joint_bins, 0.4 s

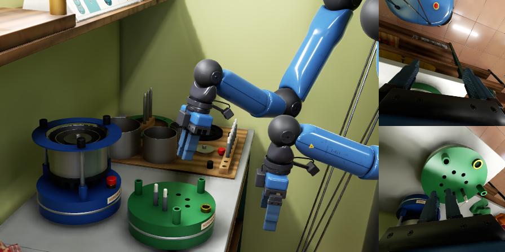R joints -38 24 95 -1 -105 5, 502 110 189, 21 14 -97, -53 84 1, 19. L joints 6 -25 135 0 -106 -6, 282 235 100, 6 0 -100, 0 100 0, 94. Torso joints 731. Base. Camera 429 1271 719, 5 -93 -36, -100 -8 5

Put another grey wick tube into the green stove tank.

150 85 189 125 116 135 76 127 128 128 128 128 129 255 128 128 128 128
